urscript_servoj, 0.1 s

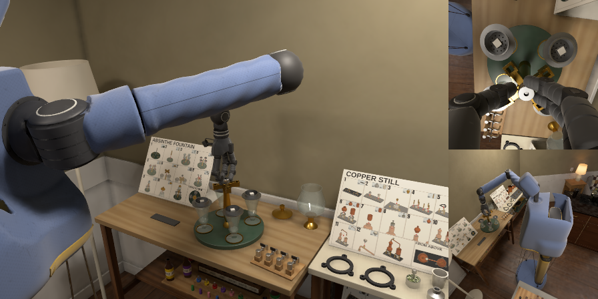R joints 102 47 -114 103 -74 5 154, 754 -322 243, -1 0 -100, 99 -15 -1, 18, tips 0 -22 175, 15 9 174, -15 28 178. Torso joints 905. Base. Camera -540 -864 891, 87 36 -35, 36 -93 -6
servoj([1.7799, 0.8233, -1.9827, 1.8030, -1.2914, 0.0800, 2.6853])
rq_move(225)
set_thumb([0.000, -0.022, 0.175])
set_index([0.015, 0.009, 0.174])
set_middle([-0.015, 0.028, 0.178])
set_torso([0.905])
set_base([0.000, 0.000, 0.0000])

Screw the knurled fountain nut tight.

servoj([1.7827, 0.8290, -1.9839, 1.8007, -1.2955, 0.0782, 2.6841])
rq_move(199)
set_thumb([0.000, -0.027, 0.176])
set_index([0.015, 0.031, 0.177])
set_middle([-0.015, 0.029, 0.177])
set_base([0.000, 0.000, -0.0010])
